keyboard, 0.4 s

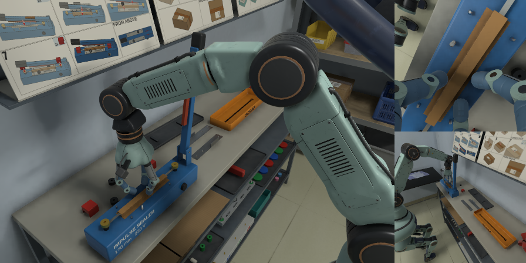R -136 556 553, 9 99 -7, -80 11 58, 31, tips 0 -24 147, 20 12 146, -19 12 146. Base. Camera 1489, 1 57 82, 100 -1 0

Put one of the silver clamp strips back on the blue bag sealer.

> d43 r8 w22 i7 e1 j2 x20 thumb 0 13 -5 index -14 -8 -6 middle 13 -9 -6
